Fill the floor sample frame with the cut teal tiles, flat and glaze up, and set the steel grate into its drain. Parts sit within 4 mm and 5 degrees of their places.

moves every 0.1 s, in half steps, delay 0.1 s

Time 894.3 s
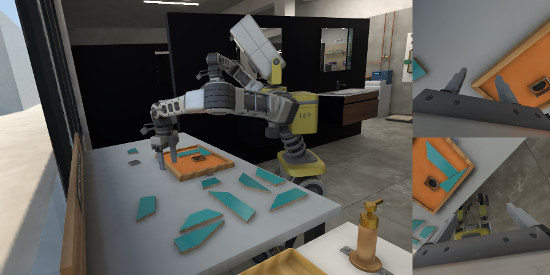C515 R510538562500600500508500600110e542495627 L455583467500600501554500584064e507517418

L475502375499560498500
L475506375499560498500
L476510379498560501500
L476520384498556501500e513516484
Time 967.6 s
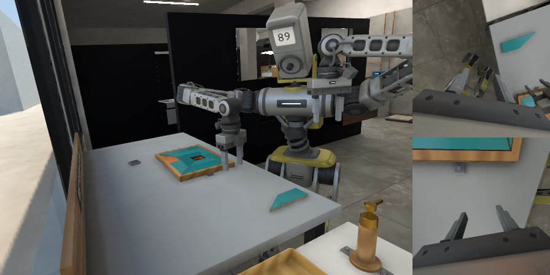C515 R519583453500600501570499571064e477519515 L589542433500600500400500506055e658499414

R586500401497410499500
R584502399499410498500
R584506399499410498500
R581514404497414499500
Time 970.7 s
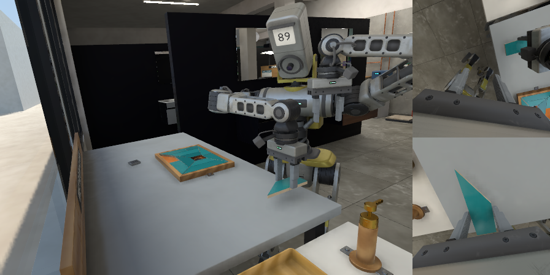C515 R550583415500600500457500590049e509524474 L589542432500600500400500506055e658499414

R422496575500534500500e418482568
R413500586500538500500
R412500589502538499500
R411500590503538501500
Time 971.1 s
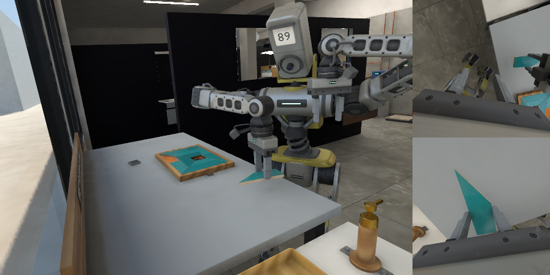C515 R535581431500600499479501598049e492521489 L589542433500600500400500506055e658499414

R410500588503540501500
R410500588501540502500
R410500588500540500500e456500615
R410500588500540500500
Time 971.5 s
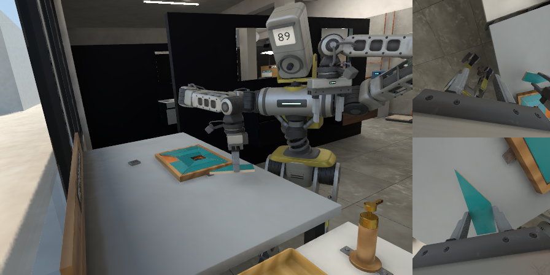C515 R516581450500600500508500600049e478521511 L589542433500600500400500506055e658499414

R412498589502538499500
R411498587503538501500
R410500588501540502500
R410500588501540502500
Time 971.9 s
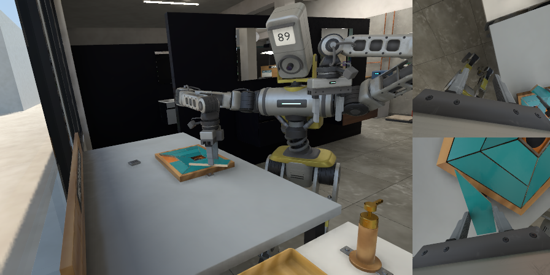C515 R497581469500600500537500593049e472523537 L589542433500600500400500506055e658499414

R411500590500538500500
R411500587500538500500
R411498587501538502500
R410498588503538501500
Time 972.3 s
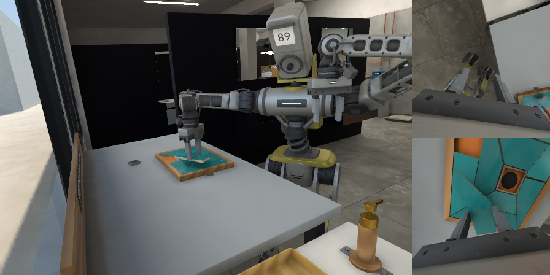C515 R478581488500600499562500578049e475530561 L589542433500600500400500506055e658499414

R411500587500538500500
R415502582500538500500
R423504577501534502500
R440510558501526502500
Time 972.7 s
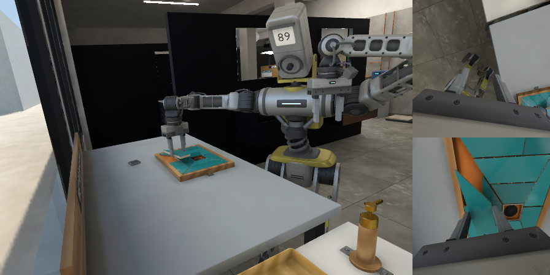C515 R459581507501600499582500558049e481534575 L589542433500600500400500506055e658499414

R460518538501516502500
R480522518501508502500
R492522505
R500514500
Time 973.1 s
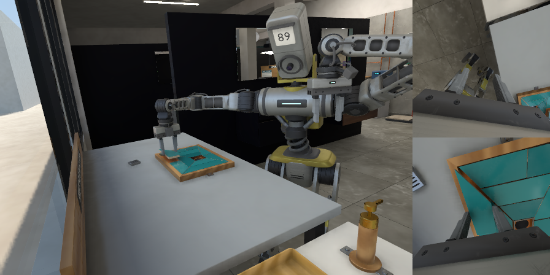C515 R449585516500600500589500546049e484536580 L589542433500600500400500506055e658499414

R501506497
R502502499
hold
hold
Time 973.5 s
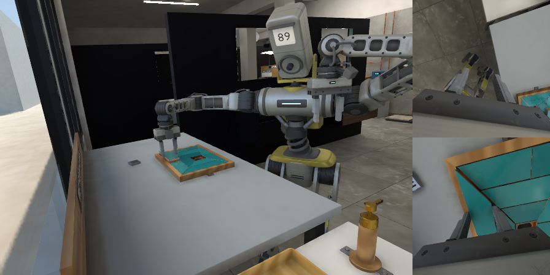C515 R449587516499600500589500546049e484536580 L589542433500600500400500506055e658499414

hold
R498502501
R498504501499502498500
R498506501
R500506500500500500500
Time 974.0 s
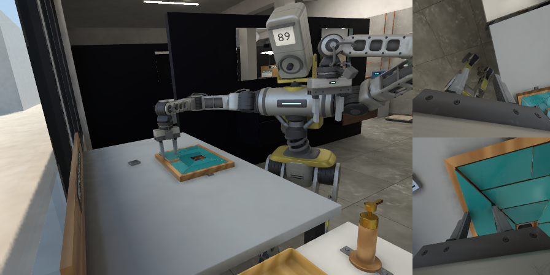C515 R449588516500600500589500545049e484536580 L589542433500600500400500506055e658499414

R500508500
R500508500
R500506500
hold
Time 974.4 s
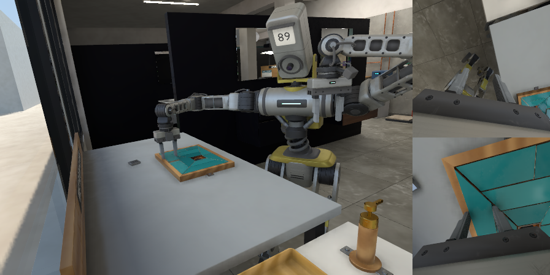C515 R449590516500600500589500545049e484536580 L589542433500600500400500506055e658499414

hold
hold
R500500500500500500510
R500500500500500500506
hold
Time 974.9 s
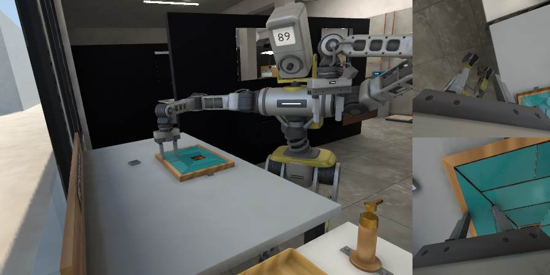C515 R449590516500600500589500545052e484536580 L589542433500600500400500506055e658499414

hold
R500494500500500500505
R500482500
R493472500
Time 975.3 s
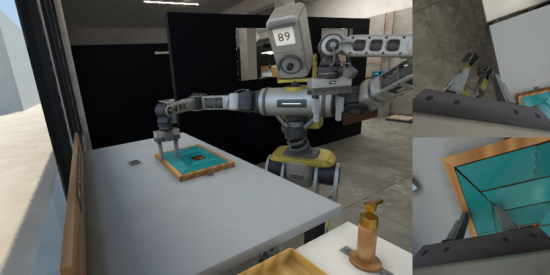C515 R449589516500600500589500545060e484536580 L589542433500600500400500506055e658499414

R478468503500496500500
R453476505500492500500
R423488507500490500500
R400498511500488500500
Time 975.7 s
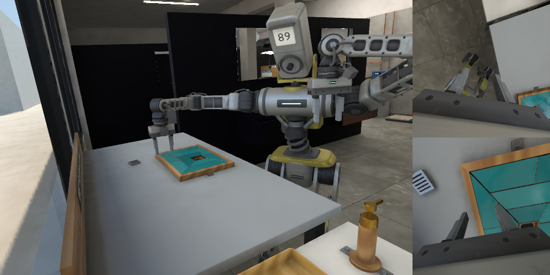C515 R442583517500600500587500549060e482535578 L589542433500600500400500506055e658499414

R386504513500484500500
R386512513501484502500
R395520511501486502500
R411524510501488502500
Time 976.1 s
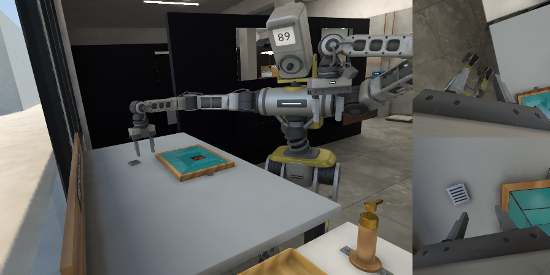C515 R421584519501600500582500557060e476533565 L589542433500600500400500506055e658499414

R433526508501490502500
R456524505501494502500
R476516504
R491506501
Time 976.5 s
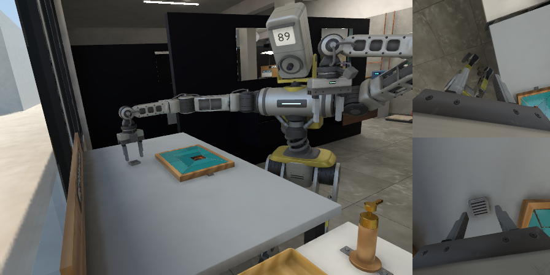C515 R406590521501600500578499562060e472533550 L589542433500600500400500506055e658499414

R498502501
hold
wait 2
R499508498
R499516498
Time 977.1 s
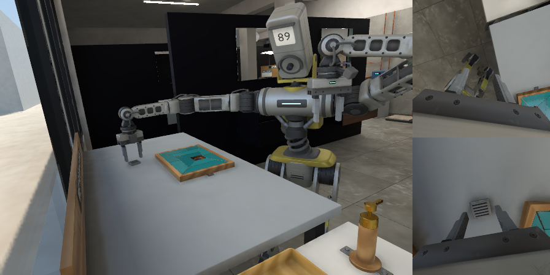C515 R405590521500600500578500562060e472534548 L589542433500600500400500506055e658499414

R500518500
R500514500500498500493
R500510500
hold
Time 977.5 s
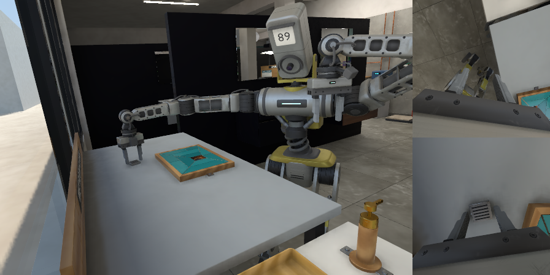C515 R405593521500600500578500563056e472535548 L589542433500600500400500506055e658499414

hold
R500500500500500500483
hold
hold
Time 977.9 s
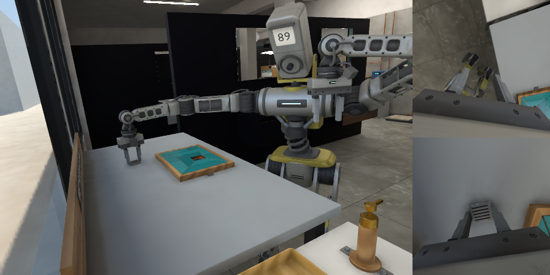C515 R405594521500600500578500563045e472535548 L589542433500600500400500506055e658499414

hold
R500498500
R500484500
R500468500
R503452501
R509444499500502500500
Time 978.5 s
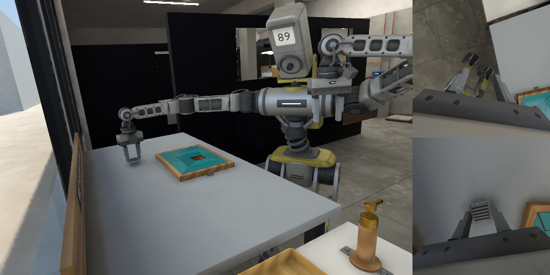C515 R405590521500600500578500563045e472534548 L589542433500600500400500506055e658499414

R530454495500504500500
R555472493500504500500e515488567
R579488489500506500500
R597496484499508498500
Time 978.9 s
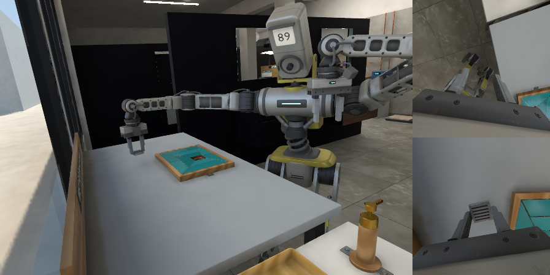C515 R413581520499600500579500561045e474531557 L589542433500600500400500506055e658499414

R611500482499508498500
R619500481499508498500
R626500480499510498500
R627500479501510497500
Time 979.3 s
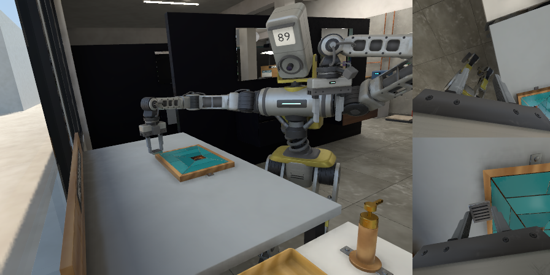C515 R437581516499600500583501556045e479534572 L589542433500600500400500506055e658499414

R628500480501510497500
R627500481501510497500
R622502482499510498500
R617504481499508498500
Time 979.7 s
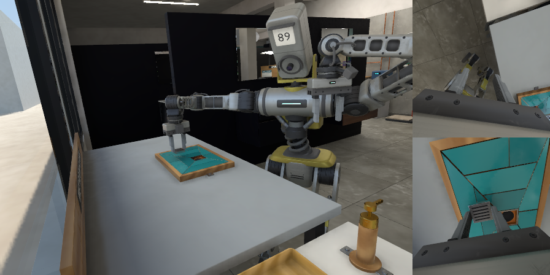C515 R464581512499600500587501550045e484536580 L589542433500600500400500506055e658499414

R593510485501508497500
R564518489
R536522493
R515522497
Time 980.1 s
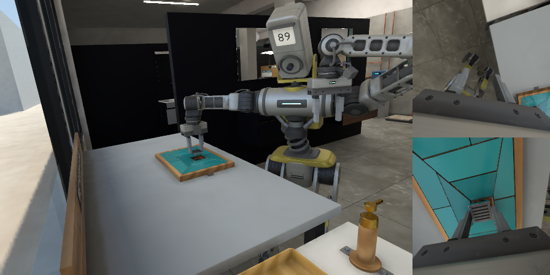C515 R482584509500600500589500546045e484536581 L589542433500600500400500506055e658499414

R504518499
R500512500
hold
hold
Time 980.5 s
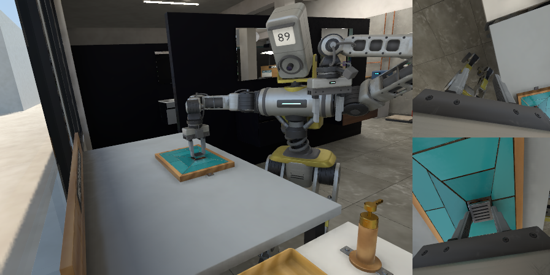C515 R483587509500600500589500546045e484536581 L589542433500600500400500506055e658499414

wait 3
R502500499498502497500
R502502499497500492500
R502502499496500491500
R502502499496500491500
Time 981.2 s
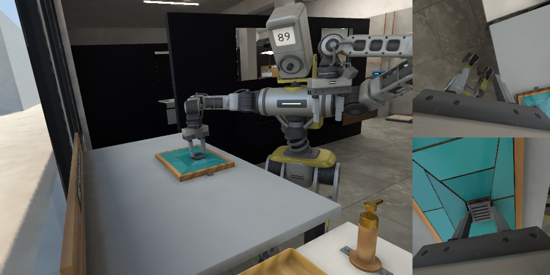C515 R483587509504600499589497546045e485536581 L589542433500600500400500506055e658499414

R502502499497500492500
R500504500
R500504500
R498504501
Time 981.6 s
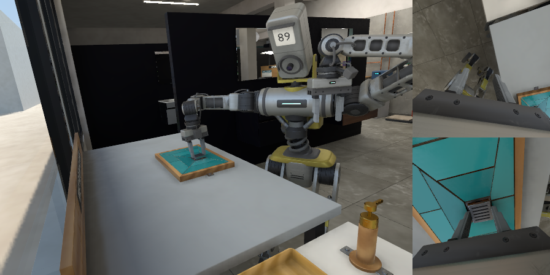C515 R483588509508600497589494545045e485536582 L589542433500600500400500506055e658499414

R496502501
R494500502
R496502501
hold
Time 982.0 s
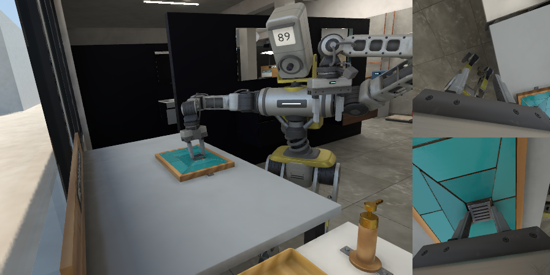C515 R482589509509600497589494546045e485536582 L589542433500600500400500506055e658499414

R498504501501500502500
R498504501501500504500
R500504500502500506500
R500502500504500509500
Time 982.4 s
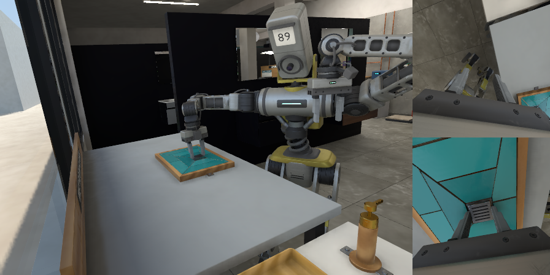C515 R482589509507600497589495546045e485536582 L589542433500600500400500506055e658499414

R502502499504500509500
R502502499503500508500
R502500499501500504500
hold
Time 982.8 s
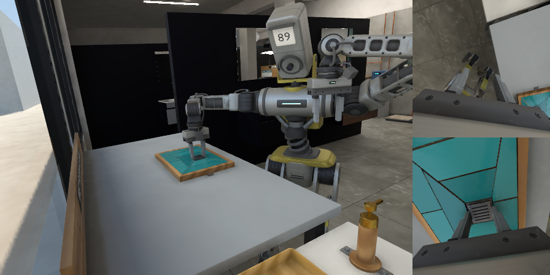C515 R483590509501600500589500546045e485536581 L589542433500600500400500506055e658499414

hold
R500500500500500500510
R500500500500500500506
hold
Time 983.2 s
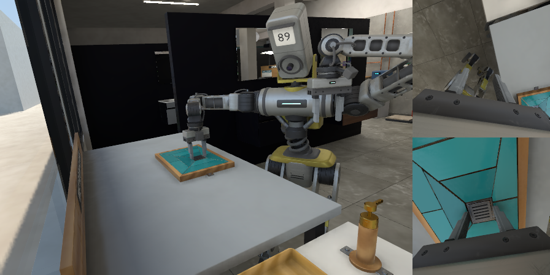C515 R483590509500600500589500546052e485536581 L589542433500600500400500506055e658499414

hold
R500490500
R500474500
R506452494
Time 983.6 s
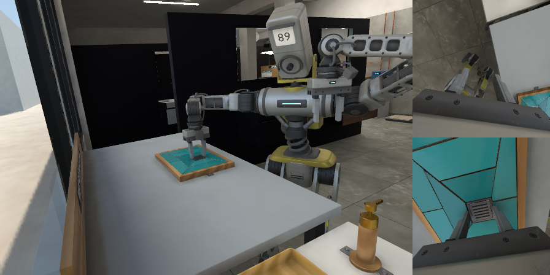C515 R483588509500600500589500546051e485536581 L589542433500600500400500506055e658499414

R516434480
R529424457
R546422432e458462415
R560424413e456442390
